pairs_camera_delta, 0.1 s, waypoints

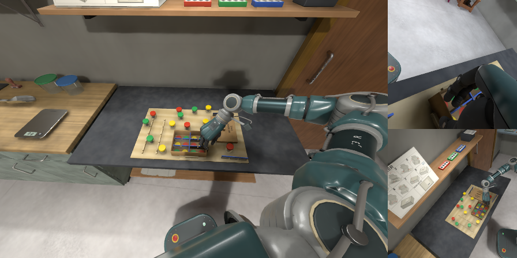R 74 74 616, -3 63 78, -85 40 -35, 21, tips 16 29 124, 24 65 125, 7 65 125, -10 40 66, -22 39 60. Base. Head -21 52. Camera 608, 0 -61 -79

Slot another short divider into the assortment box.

position x=+31 y=+9 z=-7 rotation rx=+0.3 ry=-8.6 rz=-11.9 grip=+1 thumb thumb_x=+0 thumb_y=-1 thumb_z=+0 index index_x=+0 index_y=+1 index_z=+0 middle middle_x=+0 middle_y=-1 middle_z=+0 ring ring_x=+0 ring_y=+0 ring_z=+0 little little_x=+0 little_y=+0 little_z=+0 | base forward=+0 left=+0 turn_left=+0.0 | head pan=+0.2 tilt=+0.0
